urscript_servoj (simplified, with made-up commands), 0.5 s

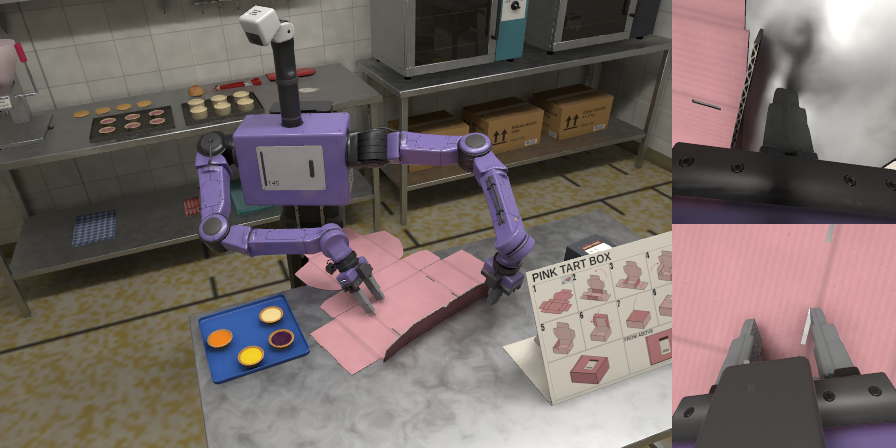R joints 60 -5 94 84 -116 -71 46, 409 252 861, 25 53 -81, 91 -42 0, 50. L joints 125 86 37 81 -47 -100 -25, 397 572 870, -15 -13 -98, 72 66 -20, 0. Torso joints 750. Base. Camera 1534 337 1838, -83 -13 -54, -11 99 -7
right: servoj([1.0440, -0.0900, 1.6458, 1.4716, -2.0234, -1.2418, 0.7960])
right: rq_move(120)
left: servoj([2.1858, 1.4943, 0.6437, 1.4092, -0.8222, -1.7367, -0.4400])
left: rq_move(255)
set_torso([0.750])
set_base([0.000, 0.000, 0.0000])

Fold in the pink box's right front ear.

right: servoj([1.0314, -0.1064, 1.6327, 1.4274, -2.0333, -1.2267, 0.7897])
right: rq_move(119)
left: servoj([2.1724, 1.7660, 0.8026, 1.6673, -0.9499, -1.9189, -0.2600])
set_base([0.000, 0.000, -0.0003])
